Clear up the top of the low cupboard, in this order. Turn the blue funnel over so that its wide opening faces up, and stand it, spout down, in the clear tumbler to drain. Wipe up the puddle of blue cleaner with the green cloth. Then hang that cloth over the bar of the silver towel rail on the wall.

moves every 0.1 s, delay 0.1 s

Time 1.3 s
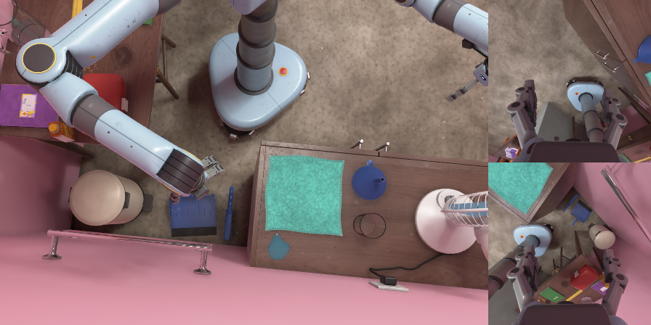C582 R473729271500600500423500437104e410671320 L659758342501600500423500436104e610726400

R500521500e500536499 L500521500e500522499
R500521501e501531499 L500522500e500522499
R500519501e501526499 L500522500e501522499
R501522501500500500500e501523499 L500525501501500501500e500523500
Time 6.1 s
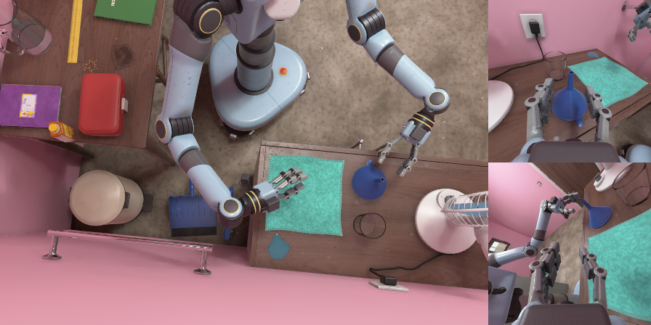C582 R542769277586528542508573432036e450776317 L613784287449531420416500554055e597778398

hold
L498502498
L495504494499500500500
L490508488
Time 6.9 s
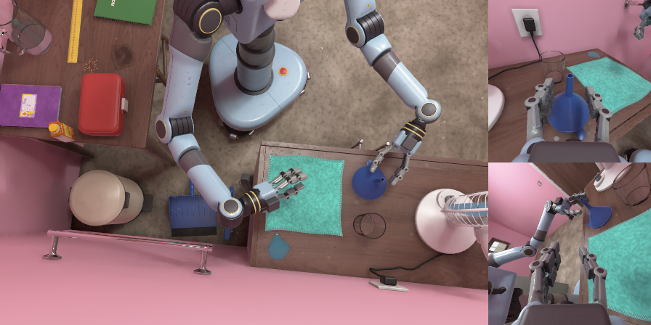C582 R542769277586529541508573432035e450776317 L608788280448531420416500555055e595775394

L494503492
L498501497
R500499501 L499500499
hold
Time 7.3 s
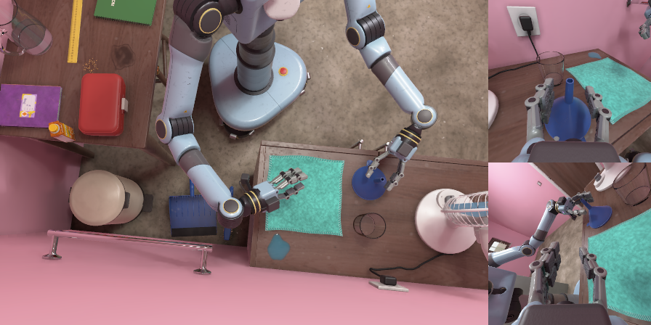C582 R542769277586529541508573432036e450776317 L606790277448531420416500554056e594772391

hold
hold
hold
L500499500500500500460
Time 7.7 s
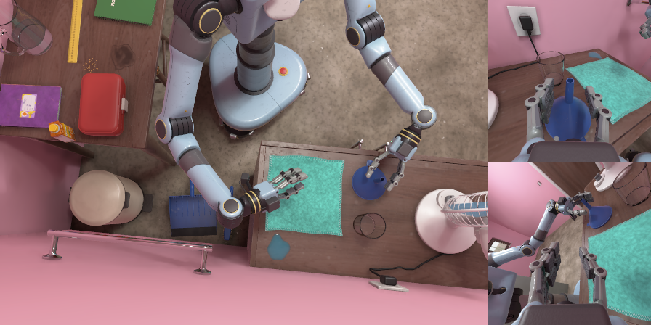C582 R542769277586529541508573432036e450776317 L606790277448531420416500554055e594772391

L500499500500500500460
L500499501500500500460
L500500501500500500462
hold
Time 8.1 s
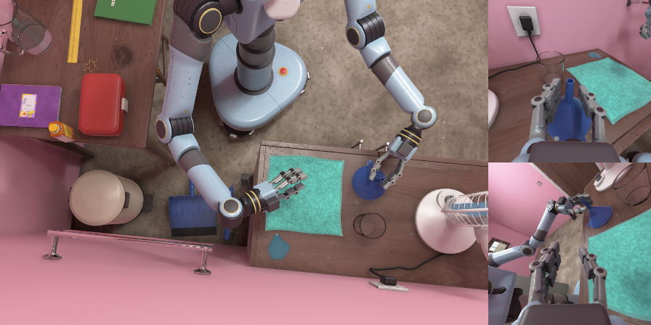C582 R542769277586529541508573432036e450776317 L606790277448531420416500554025e594772391

hold
hold
hold
L499501501
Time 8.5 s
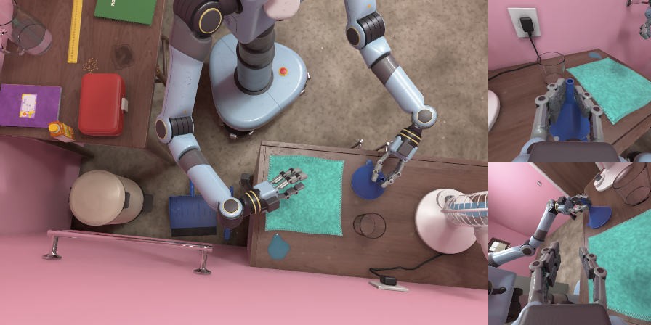C582 R542769277586529541508573432036e450776317 L606789277449530420416501554016e594772391

R501499500500500499500 L500497502
R504498501500500498500 L501492504
R509495502500499495500 L503481506
R514492504501499493500 L503470509498501501500
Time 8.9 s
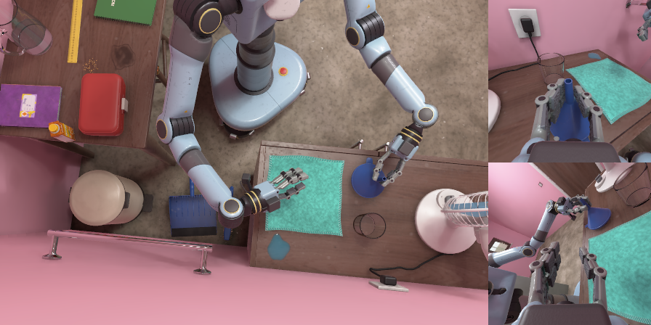C582 R543769277587527542510573433035e450776317 L606788278448531420416500554015e594773392

R520489505501498490500 L499462511494503503500
R524488506502498488500 L493461512488505506500
R528486507502498486500 L487459513481507509500
R530484507502498485500 L485460516476508511500
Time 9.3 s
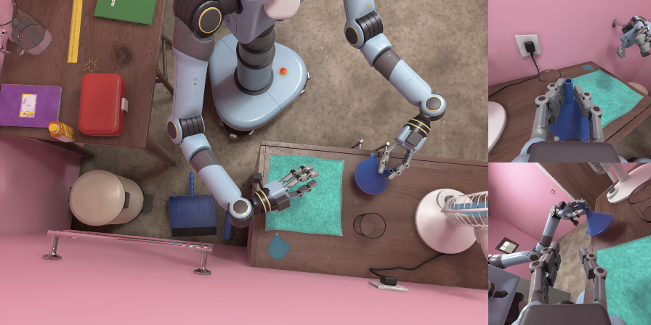C582 R552764279588513545522572435035e457779317 L605773282444520420418502558015e594775394

R530482508502498484500 L487458520473508512500
R529481509502498485500 L491458523472506513500
R527482509502499486500 L497457526472504513500
R525482509502499487500 L501459528472502513500
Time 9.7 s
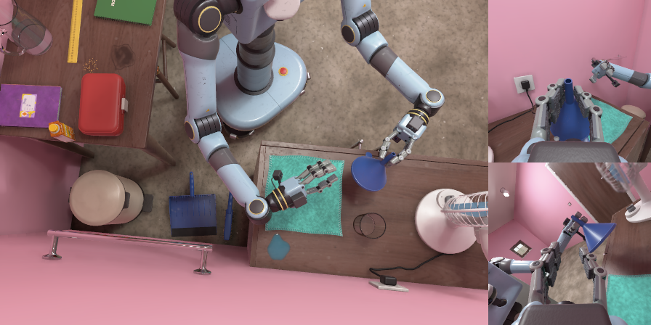C582 R564757282588493548540567438036e470783319 L600756290436481425423511563015e592779398

R521486507502499489500 L506461530473501513500
R516488506502499492500 L509467530475500512500
R510492504501499495500 L509475524481499510500
R506495503501500497500 L507484516487499507500
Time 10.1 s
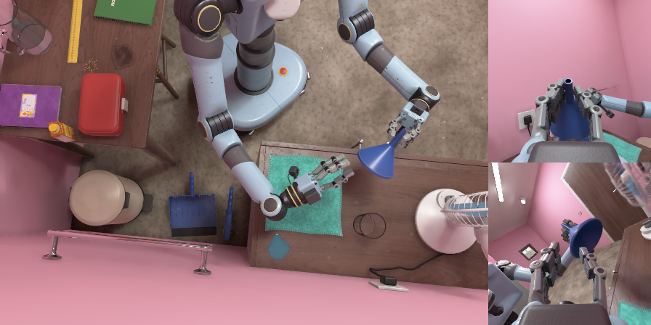C582 R572752285585479549550563440036e480785321 L602742302441447439421519559015e591783401

L504492508
hold
hold
hold
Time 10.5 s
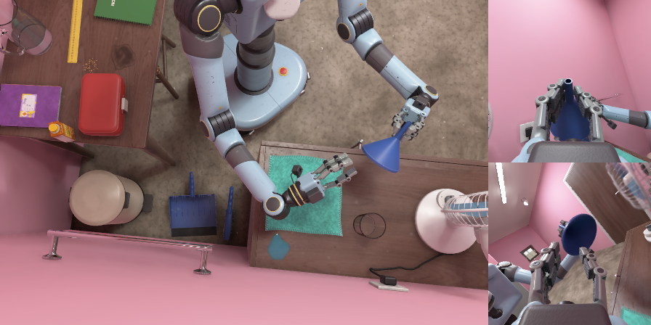C582 R573751285584477549551562440036e481785322 L604739305444440443420520557015e590784402

R503497504500501500500
R506493508501502501500
R512488515503503501500
R517486518503504501500
